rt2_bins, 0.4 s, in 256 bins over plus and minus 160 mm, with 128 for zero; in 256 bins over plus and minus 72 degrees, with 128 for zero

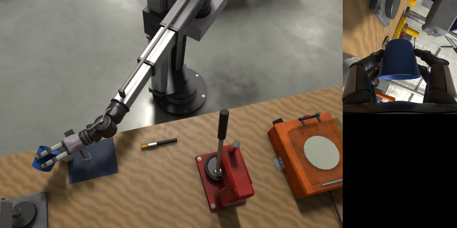R -9 -1060 133, -49 -86 -13, 31 -31 90, 59, tips 19 -39 146, 18 36 147, -18 37 146, -18 -38 146. Camera 498 -1049 1069, -20 38 -90, 85 52 3

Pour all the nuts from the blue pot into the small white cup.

0 128 132 128 117 109 126 166 128 128 128 128 128 128 128 128 128 128 128 128
